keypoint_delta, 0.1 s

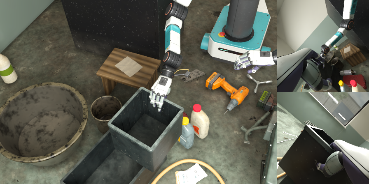R 17 1190 888, -18 92 -34, -40 -39 -83, 15, tips 17 34 122, 20 80 124, 4 48 123, -12 64 120, -28 66 108. L 384 1042 967, -48 87 7, 85 48 -21, 58, tips 15 -11 122, 21 -84 123, 4 -84 123, -12 -85 120, -28 -86 105. Camera 1583, -6 77 63, 100 7 0

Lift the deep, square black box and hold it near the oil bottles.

R538483533478482462493489488t502542474i500494500m502482488r500500500l500500500 L487495496505502484499502497t500501500i500499500m500500500r500500500l500500501
